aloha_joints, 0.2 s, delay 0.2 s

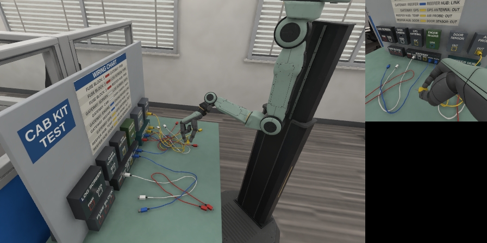R joints 68 -10 111 42 -81 -17, 373 -242 154, 30 46 -83, 78 -62 -6, 2, tips 21 40 149, 22 68 150, 8 54 75, -13 52 67. Torso joints 832. Base. Camera 889 467 816, -47 -70 -53, -84 54 4
[1.181, -0.181, 1.929, 0.728, -1.421, -0.288, 0.01, 0.021, 0.040, 0.149, 0.022, 0.068, 0.150, 0.008, 0.054, 0.075, -0.013, 0.052, 0.067, 0.832, 0.000, 0.000, 0.000]

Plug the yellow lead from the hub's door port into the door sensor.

[1.108, -0.217, 1.992, 0.565, -1.222, 0.023, 0.00, 0.026, 0.078, 0.132, 0.029, 0.030, 0.131, 0.008, 0.054, 0.075, -0.013, 0.052, 0.067, 0.832, 0.000, 0.000, 0.000]
